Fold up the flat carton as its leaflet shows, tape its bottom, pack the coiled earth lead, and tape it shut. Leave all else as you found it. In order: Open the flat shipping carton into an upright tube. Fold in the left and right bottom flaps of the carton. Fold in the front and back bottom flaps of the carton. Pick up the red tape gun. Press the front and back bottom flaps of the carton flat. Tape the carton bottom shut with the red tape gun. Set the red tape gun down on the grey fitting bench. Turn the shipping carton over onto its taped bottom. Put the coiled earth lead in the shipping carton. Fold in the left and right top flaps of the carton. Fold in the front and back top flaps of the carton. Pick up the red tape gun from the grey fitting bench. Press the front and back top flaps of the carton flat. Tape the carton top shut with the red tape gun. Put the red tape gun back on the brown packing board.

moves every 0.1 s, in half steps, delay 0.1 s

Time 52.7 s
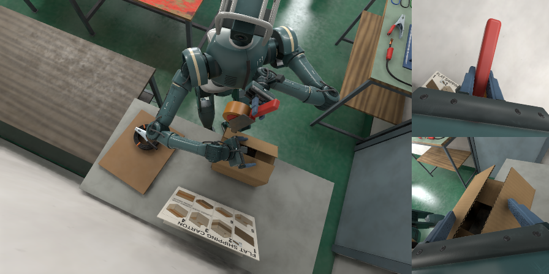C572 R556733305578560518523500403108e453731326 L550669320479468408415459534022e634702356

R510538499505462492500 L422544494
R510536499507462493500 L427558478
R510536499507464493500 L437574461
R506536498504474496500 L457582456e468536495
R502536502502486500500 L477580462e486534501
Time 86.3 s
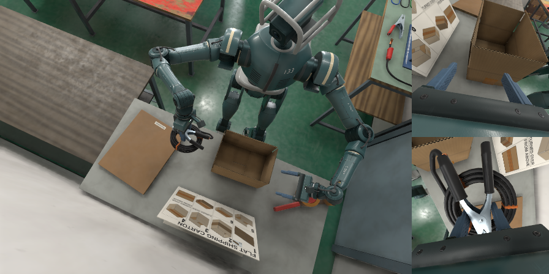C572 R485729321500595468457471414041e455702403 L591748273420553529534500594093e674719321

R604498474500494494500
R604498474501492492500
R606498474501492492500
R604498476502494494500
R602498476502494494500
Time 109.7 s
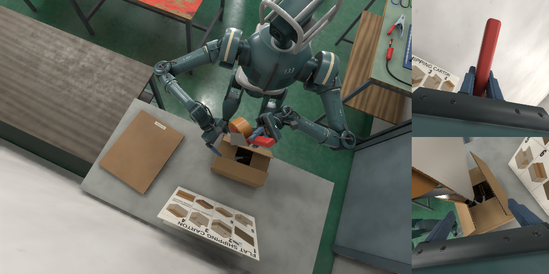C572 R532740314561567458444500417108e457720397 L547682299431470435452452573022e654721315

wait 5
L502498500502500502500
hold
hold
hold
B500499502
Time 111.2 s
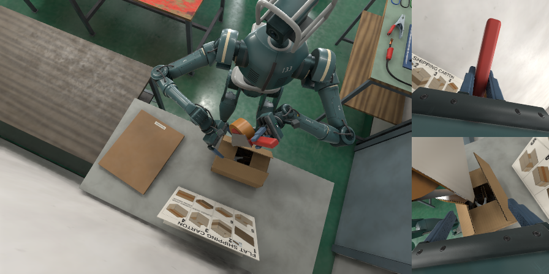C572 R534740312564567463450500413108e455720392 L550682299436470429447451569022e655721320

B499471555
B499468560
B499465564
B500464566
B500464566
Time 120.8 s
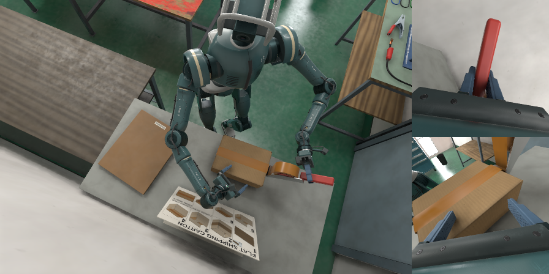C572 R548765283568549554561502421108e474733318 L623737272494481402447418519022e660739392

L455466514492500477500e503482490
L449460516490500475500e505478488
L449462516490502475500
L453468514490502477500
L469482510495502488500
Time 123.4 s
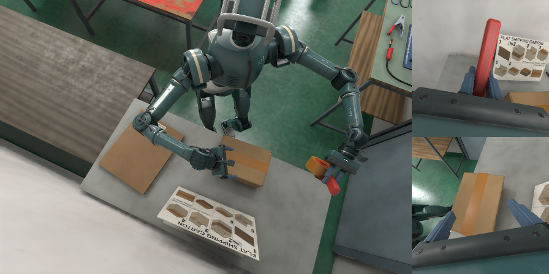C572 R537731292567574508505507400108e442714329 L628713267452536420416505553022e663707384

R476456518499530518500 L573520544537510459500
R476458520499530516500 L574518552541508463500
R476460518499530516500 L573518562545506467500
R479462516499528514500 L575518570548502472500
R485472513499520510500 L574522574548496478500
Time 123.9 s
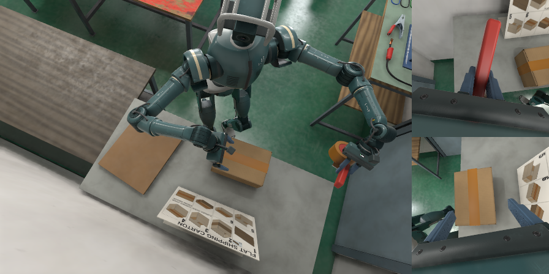C572 R530720297553584489475503403108e439706331 L647719279465576445425513565022e661695383

R489484507499512508500 L571524572543490485500
R494492504 L558522559533488493500
L539516539522490496500
R500500500500500500500 L519510520514494497500
L506502506506498498500
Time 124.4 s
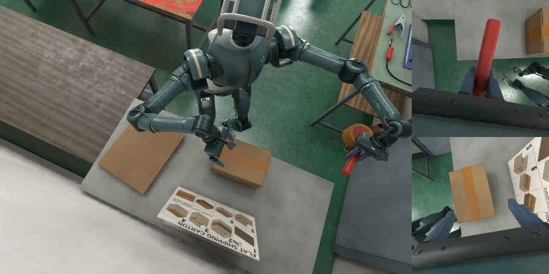C572 R528715299547587483465500406108e440703331 L664725296477593471421500562022e661691383

hold
L500498502502500498500
B500500499
B499499494
L498498500502500498500 B498497483
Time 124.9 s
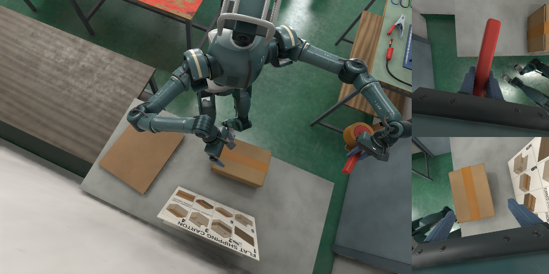C572 R528715299547587483465500406108e440703331 L664725296478594473421499561022e661691383

B497494471
B495491459
B493489449
B492488441
L500496504502500496500 B491486433
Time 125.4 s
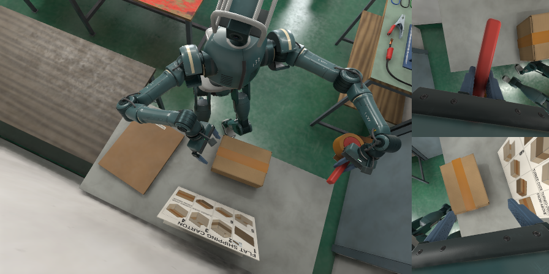C572 R513715301545587478456500410108e426703344 L648725285476594475428499569022e651691369

R498500502 B491485428
B490485425
B490485423
B490485424
B490485426
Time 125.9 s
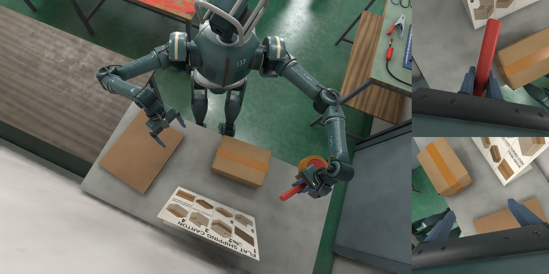C572 R470715318537587466432500427108e400703381 L594725263470594483451500587022e624691344

L500498502502500500500 B491486431
B492487437
B493489446
B494490455
B496492465
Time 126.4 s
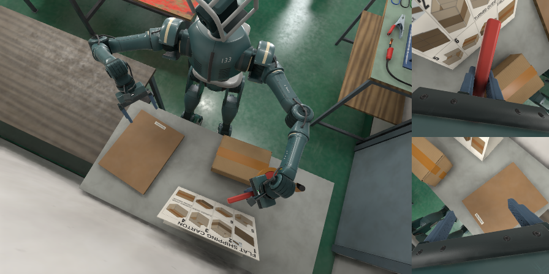C572 R438715342527587458415500447108e387703420 L545725257467594492474499597022e594691328

B498495476
B499498488
B500499494
B501497488
B502494475
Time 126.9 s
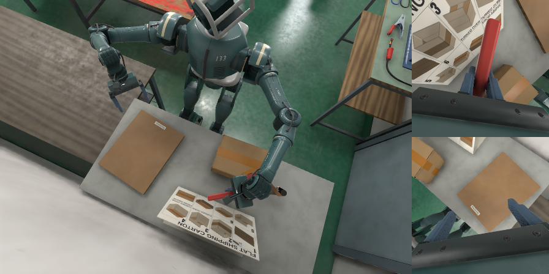C572 R429715351523587456411500454108e384703433 L529725258466594494482499598022e583691324

B504491462
B505489451
B505487443
B505486436
B506484429
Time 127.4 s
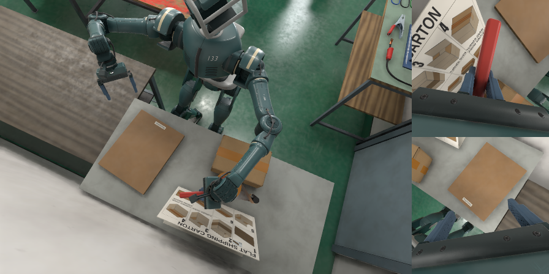C572 R413715365516587453405500467108e381703454 L497726258465594500497499600022e561691316

B506483424
B507482424
L502496502498500498500 B507482423
B506483426
B505484430
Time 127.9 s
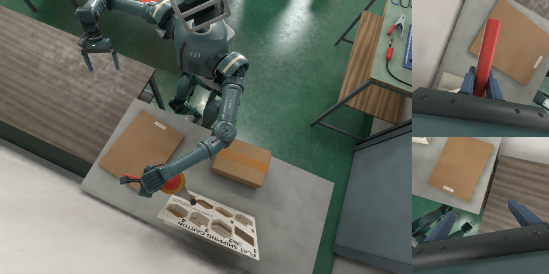C572 R388715399502587450400500495108e382703493 L439725273467594509526500597022e517691310

L504496500 B505485435
L502496500500500498500 B505488444
B505490453
L504498498 B504492463
B502494474
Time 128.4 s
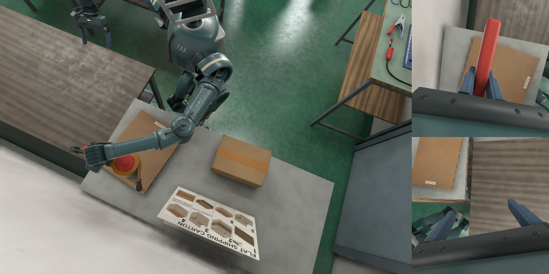C572 R376715431491587451402500518108e392703523 L396725296470594516547500588022e481691315

B501497486
hold
hold
hold
hold
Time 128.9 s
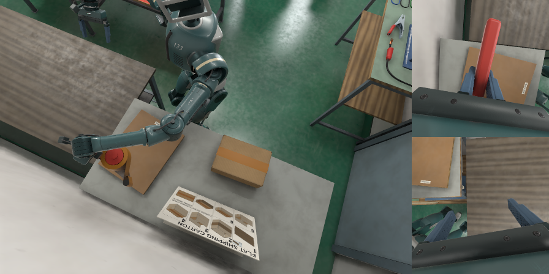C572 R375715438488587451403500523108e395703530 L388725302471594518551500586022e473691317

hold
L500520500
L500548502
L502580502
L500596502
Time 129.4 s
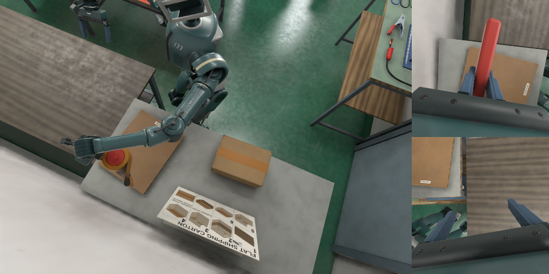C572 R375715438488587451403500523108e395703529 L388731303471594518552500586022e474693316

L500606502
L500606504
L502606504498502498500
L502606502
L500600502
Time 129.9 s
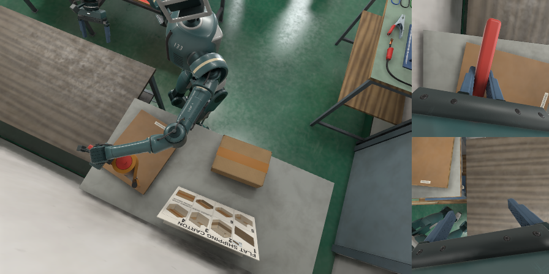C572 R375715438488587451403500523108e395703529 L387759303471594518552500585022e476706314

L500592502
L500570502
L502550502
L502530500
L502518500
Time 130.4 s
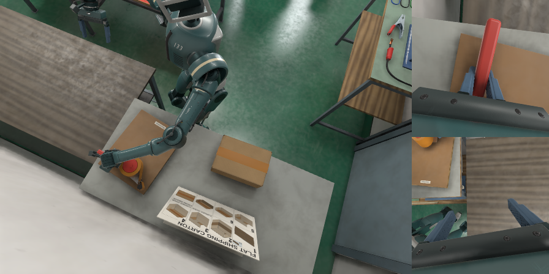C572 R375715438488587451403500523108e395703529 L387782304471594518552500585022e474717316

hold
L500502502
hold
hold
L500498500
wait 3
R502500500498500496500 L502498500500500498534
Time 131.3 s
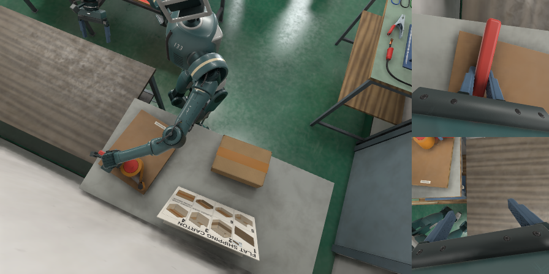C572 R375715438488587451403500523108e395703530 L387784304471594518552500585022e473718316

R502500498497500492500 L502502500500500500500
R502500498495500490500
R504498498493500485500 L502498498
R502498498491500483500 L506478494
R502498498491500483500 L515458493
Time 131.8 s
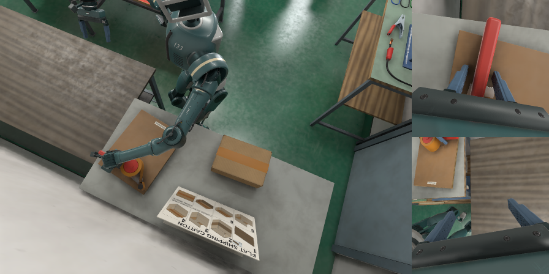C572 R375715438496585448403509523108e395704530 L387784303471594518552500585054e473718316

R504500498491500483500 L523432490
R506498498491500483500 L531412492
R504498498493500483500 L537408509
R502498498493500485500 L542410527
R504498498493500487500 L545412538
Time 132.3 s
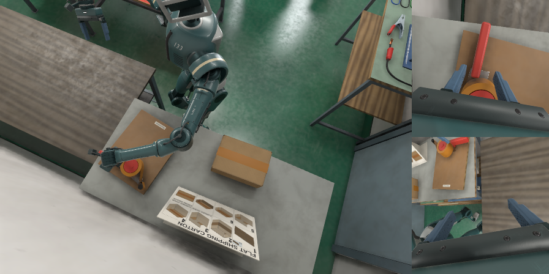C572 R376715437508581442406525522108e396706531 L393768302471594517552501585056e483709311

R502500500495500490500 L545416540
L535434535
L526452526
R500500498 L513476513
L504492504
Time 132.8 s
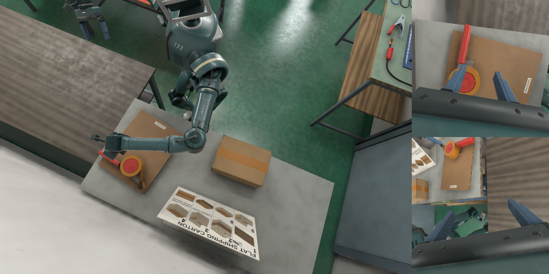C572 R377715437515578439408534521108e396707531 L405746312471594517552501585056e495702307

hold
hold
hold
hold
hold
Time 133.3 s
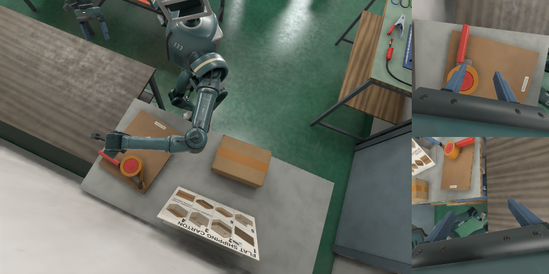C572 R377715437515578439408534521108e396707531 L405745312471594518552500585056e495701307

hold
hold
hold
hold
hold
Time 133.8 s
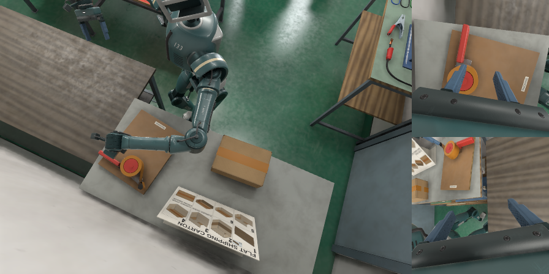C572 R377715437515578439408534521108e396707531 L405745312471594518552500585056e495701307

done
